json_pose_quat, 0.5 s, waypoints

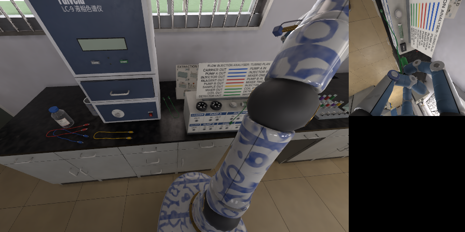R 448 -318 576, 38 -32 -87, 67 -56 50, 13, tips 0 29 101, 7 -2 126, -6 4 128. Base. Head -5 47. Camera 19 146 748, 68 -6 -73, -9 -100 0
{"arm": {"position": [0.448, -0.318, 0.576], "rotation": [0.232, 0.875, 0.410, 0.110], "gripper": 0.013, "thumb": [0.000, 0.029, 0.101], "index": [0.007, -0.002, 0.126], "middle": [-0.006, 0.004, 0.128]}, "base": [0.000, 0.000, 0.000], "head": [-0.087, 0.821]}

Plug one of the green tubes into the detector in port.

{"arm": {"position": [0.449, -0.320, 0.576], "rotation": [0.231, 0.876, 0.410, 0.110], "thumb": [0.000, 0.028, 0.102], "index": [-0.007, 0.000, 0.115], "middle": [0.008, 0.001, 0.116]}, "base": [0.003, -0.100, 0.000]}
